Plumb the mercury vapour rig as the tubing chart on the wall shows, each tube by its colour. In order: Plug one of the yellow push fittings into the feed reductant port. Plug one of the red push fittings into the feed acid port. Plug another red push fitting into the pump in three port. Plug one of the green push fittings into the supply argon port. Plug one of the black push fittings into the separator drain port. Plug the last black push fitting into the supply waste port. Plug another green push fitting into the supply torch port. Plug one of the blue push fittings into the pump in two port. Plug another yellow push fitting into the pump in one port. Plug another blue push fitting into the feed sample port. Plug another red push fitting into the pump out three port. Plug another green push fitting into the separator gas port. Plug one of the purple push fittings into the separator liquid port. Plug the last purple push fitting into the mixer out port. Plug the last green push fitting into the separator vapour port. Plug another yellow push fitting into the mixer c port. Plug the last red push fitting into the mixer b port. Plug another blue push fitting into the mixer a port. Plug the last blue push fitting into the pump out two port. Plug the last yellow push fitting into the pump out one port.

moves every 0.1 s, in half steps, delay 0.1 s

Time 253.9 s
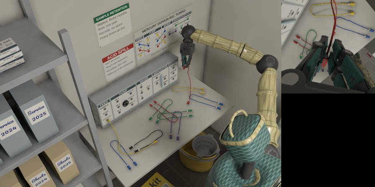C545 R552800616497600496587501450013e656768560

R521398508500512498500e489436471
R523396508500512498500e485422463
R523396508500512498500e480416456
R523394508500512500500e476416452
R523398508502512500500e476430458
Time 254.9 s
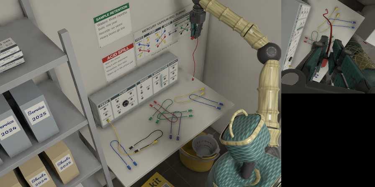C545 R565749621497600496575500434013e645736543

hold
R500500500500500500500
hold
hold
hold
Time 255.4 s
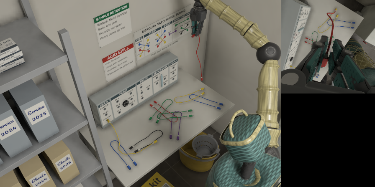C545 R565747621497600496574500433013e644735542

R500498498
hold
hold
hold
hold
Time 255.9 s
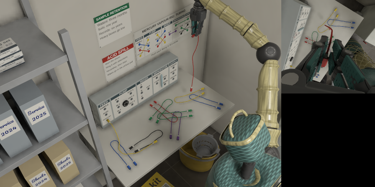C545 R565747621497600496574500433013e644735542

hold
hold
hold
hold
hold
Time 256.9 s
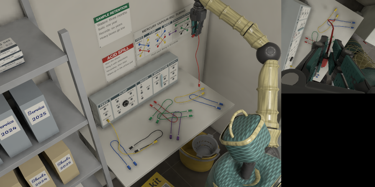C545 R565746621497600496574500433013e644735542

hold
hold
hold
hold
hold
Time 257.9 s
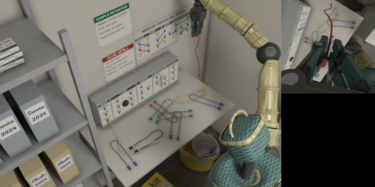C545 R565746621497600496574500433013e644735542

hold
hold
hold
hold
hold
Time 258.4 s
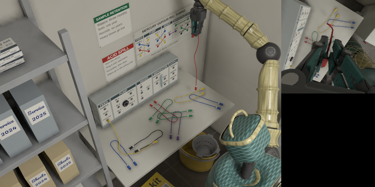C545 R565746621497600496574500433013e644735542

hold
hold
hold
hold
hold
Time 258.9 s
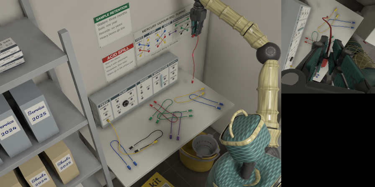C545 R565746621497600496574500433013e644735542

hold
hold
hold
hold
hold
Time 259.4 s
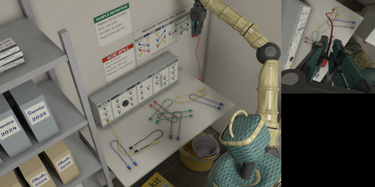C545 R565746621497600496574500433013e644735542

hold
hold
R477500484500506500500
R452500470500512500500
R426500453500518498500
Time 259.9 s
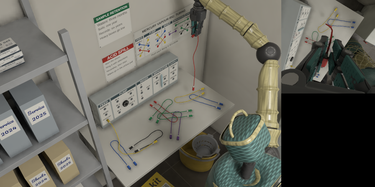C545 R564747620496600496573500432013e643734542

R411502444500522500500
R407502440500524500500e463482489
R409502440500524502500e461484489
R409504442500524502500e455482486
R407504440500524502500
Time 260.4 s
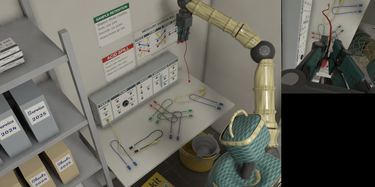C545 R541747606496600497558500419013e633729539

R405502439500524502500
R405502439500524502500
R407504442500522502500e439486481
R407504442498522502500e437488480
R407504444498524502500e434488478
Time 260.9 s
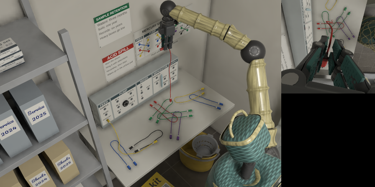C545 R518748593495600498541500409013e618724533

R407504442500524500500e432488474
R407506440502524500500e432490472
R407508438500524502500
R411516438500524502500
R415526436500526502500
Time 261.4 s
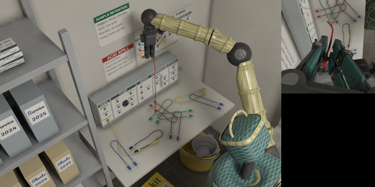C545 R493750577495600499520500402013e599721526

R424538433500526502500
R432546432500526502500e464496477
R442558433500528502500e472494479
R452568433500528502500e478492478
R462578434500526502500e486490479
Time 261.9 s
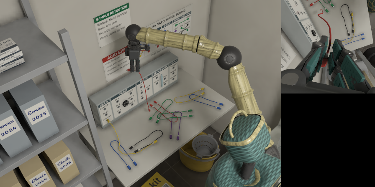C545 R470761558494600500493500400013e586719518

R470582435500524502500e490492481
R479586440500524500500e491492483
R483592442500524500500
R483592446500524502500
R480592450500524502500
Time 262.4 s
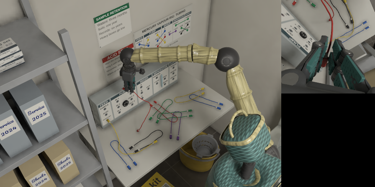C545 R462784542493600502470500405013e582717513

R478596458500524500500
R471598465500524500500e455514486
R464600475500524502500e449522491
R459600484500526502500e439528489
R454596498502526502500e433534490
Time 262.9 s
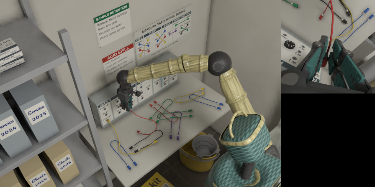C545 R454810531493600504449500414013e571719508

R447594509502526500500
R444590521500524500500
R441588531500524502500
R441584535502522502500
R441578535502522502500
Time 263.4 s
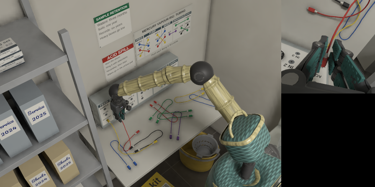C545 R440835535495600505430500428013e552732507

R444564539502516502500e443570511
R450548542502510502500e456564516
R464530539502506502500e469550513
R475516528e479536508
R487504515e492518505
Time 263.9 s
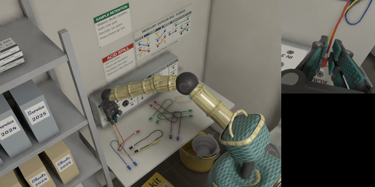C545 R427851545495600506421500439013e537750510

hold
hold
hold
R493498505502500500500
R487498511
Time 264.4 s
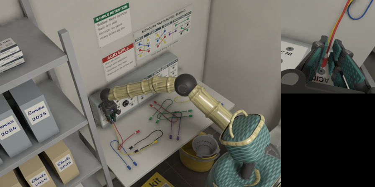C545 R425852547494600507421500439013e536752511

R485498515
R487498515
R486496517502500502500
R486498519
R486498517
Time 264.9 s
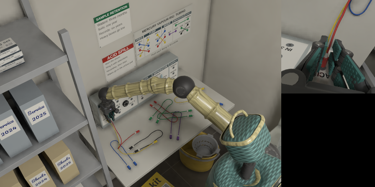C545 R423852549495600507421500439013e534756511

hold
R496500504
R500500500
R502500498
hold
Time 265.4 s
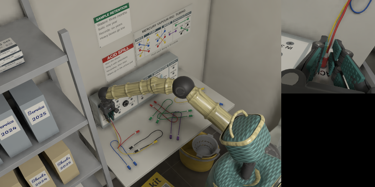C545 R422852550495600507421500439013e534756511

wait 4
R502498498
hold
hold
R498498504
R493496507
R493496509
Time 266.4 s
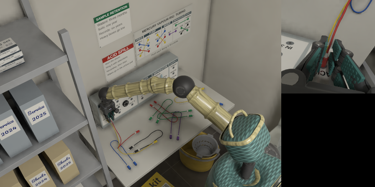C545 R422852550494600508421500439013e534755511

hold
hold
R500498504
R502500498
hold
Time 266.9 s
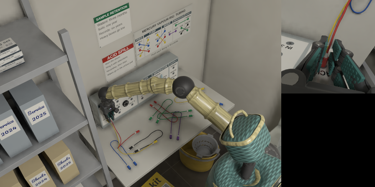C545 R422852550495600507421500438013e533756511

R502498498
R502498498
hold
R502498498500500500512
hold
hold
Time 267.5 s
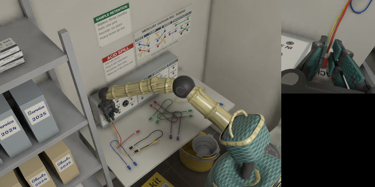C545 R422852550494600508421500438020e534755511

hold
hold
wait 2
R509478489
R520460478500502500500
R531462471500516500500
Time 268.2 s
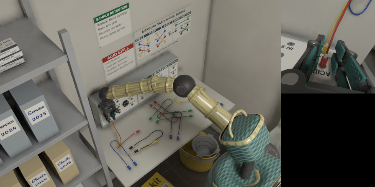C545 R423849549494600508421500439026e535753510

R537482471500530500500
R532500479498536498500e512468479
R527508484498538498500e505480484
R525512488498538500500
R525512488498538500500
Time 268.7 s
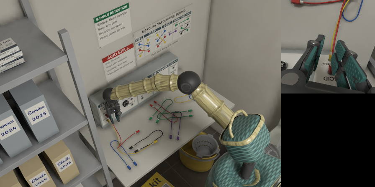C545 R432847543496600508407500464026e539742504

R525512488498538498500
R525512490500538498500
R525514492500538498500
R525512492500538500500
R525514492498538500500
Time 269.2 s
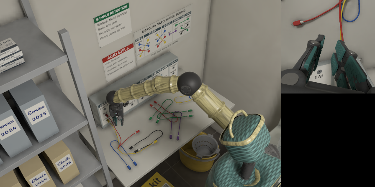C545 R438850540500600508400500499026e539738498

R527514494498538500500
R527516494498538500500
R525514494500538500500e499492484
R525514494500538500500
R526514496500538500500
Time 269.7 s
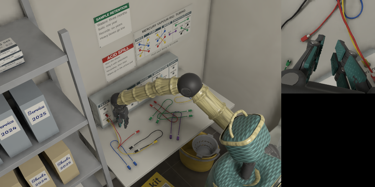C545 R445854538502600507406499534026e538735493

R526514498498538500500e508494505
R526514498498540500500e511494513
R528514500498540500500e506492501
R528514498500538500500e501492488
R526512496500538500500
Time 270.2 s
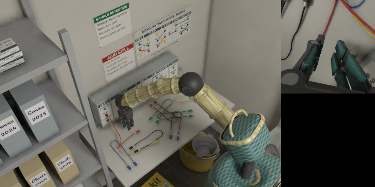C545 R452858538503600504422500563026e540733492

R528516498500538500500e506494499
R526534500500532500500e506504519
R520552502500526500500
R512552499498516500500
R502538498
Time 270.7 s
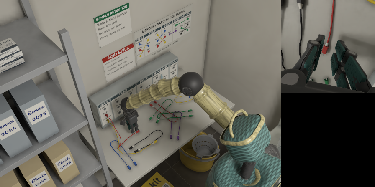C545 R459867538504600503447500585026e540734492

R502520500
hold
hold
hold
R498516498
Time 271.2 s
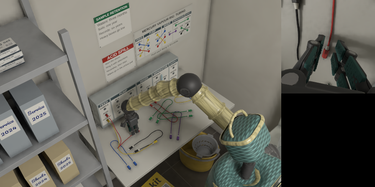C545 R459871538504600502448500585026e538736493

R498534498502498500500
R498538498
R498528498
R500514498
hold
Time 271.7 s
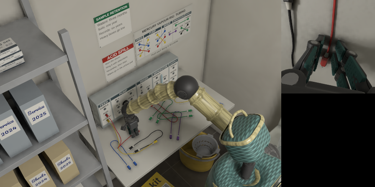C545 R458878537504600503447500585026e535740494

hold
R500502500500500500490
R500502500500500500490
R500502500500500500490
R500502500500500500484
hold
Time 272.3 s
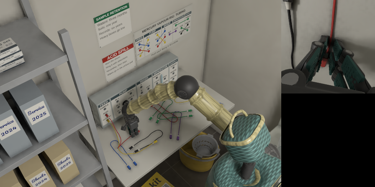C545 R459878537504600503447499585015e535740494

hold
hold
hold
R500476500
R500448500500496500500e522474498
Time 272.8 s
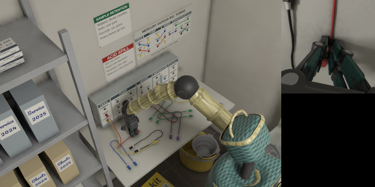C545 R459878537504600503447499585013e535740494

R498434502500486500500
R495438506500476500500
R489462507498468498500
R489486507498464498500
R489498509500462500500
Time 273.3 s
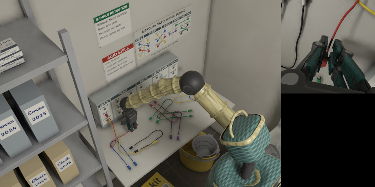C545 R457865538504600503431500573013e541734495

R491498509500462502500
R493496509500462500500e515506533
R493494511500460500500
R493494511500460500500
R493494511500462500500
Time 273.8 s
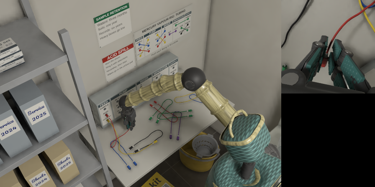C545 R455864542502600505410500543013e544735502

R493492511500462500500
R493494513500462500500
R493492515500462502500
R495492514500460502500
R495492514500462500500
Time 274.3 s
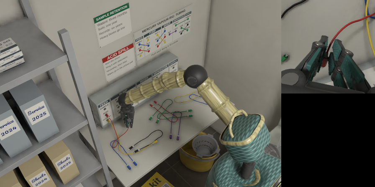C545 R453862545500600505400499509013e548737509

R495496516500462500500e515516535
R494498518500462500500
R494498520500462500500
R492498517500462500500
R492502517500462500500
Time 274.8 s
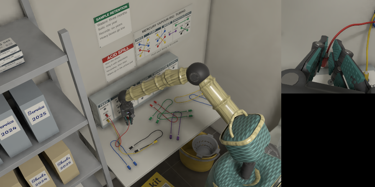C545 R452861550498600505404500473013e552741518

R492504519500462500500
R490506523500462502500
R483510531500466502500
R477516538500472500500e493546534
R473516538500484500500e488546527
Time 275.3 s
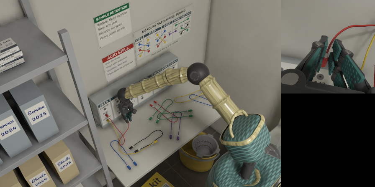C545 R449862556497600504417499445013e553748526

R477512530
R487504515
hold
hold
hold
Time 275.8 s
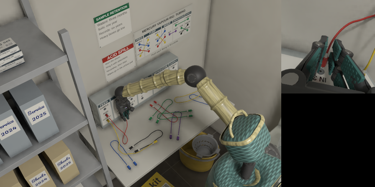C545 R445865562496600504421500439013e551755529

hold
hold
R493500505500498500500
R489500513
R486500517502500500500
R489498515506500503500
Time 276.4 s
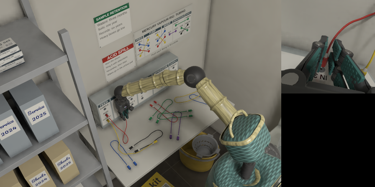C545 R443865564496600504421500438013e550756530

R489498513506500505500
R487498515
R489496515
hold
R500498502
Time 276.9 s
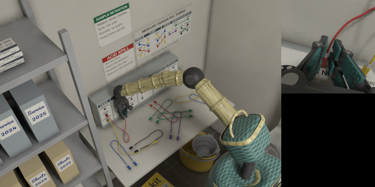C545 R442865566495600506421500438013e549758529

R502500496
R505500494
hold
hold
R503498494500500500512
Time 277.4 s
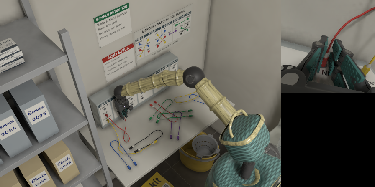C545 R442865566494600507421500438013e549756529

hold
hold
hold
hold
hold
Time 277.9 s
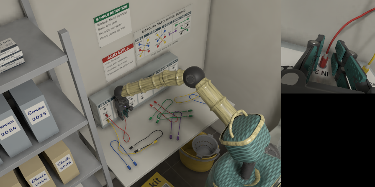C545 R442865565494600507421500438026e549756529

hold
R509478489
R522460478500498498500
R538460477500484498500
R550478482498470498500e554472523
R551496496496464498500
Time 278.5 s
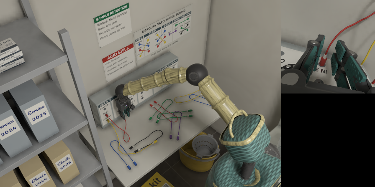C545 R447859562494600507424500435026e554749528

R548502504496462498500
R546504502498460498500
R542502502498462498500
R542504506498462498500
R543506508498462498500
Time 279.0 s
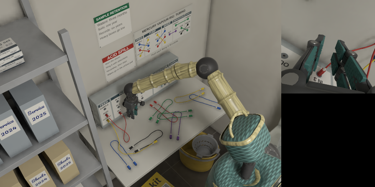C545 R459859562494600504452500413026e567747536

R542504506498462498500e545510532
R540502504498460498500e543512532
R540504504498460498500e540510528
R540506506500462498500e538508523
R538504505500462498500e536510523
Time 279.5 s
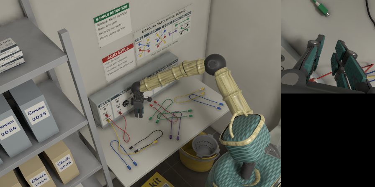C545 R471860563495600500486500401026e579749544

R538502505500462498500e536510523
R538504505500462496500
R536506505500462496500
R536506505500462498500
R534504505500462498500
